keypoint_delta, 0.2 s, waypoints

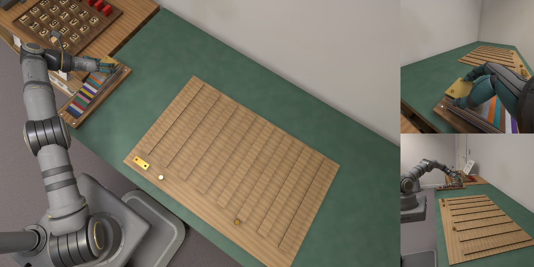R -307 767 540, 40 73 56, 87 -11 -48, 49, tips 13 7 104, 18 65 106, 3 73 106. Base. Camera 1702, 4 94 34, 100 -4 0

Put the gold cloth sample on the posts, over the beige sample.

R500504500512499493488501507t499507499i500500500m500493499 B500501500
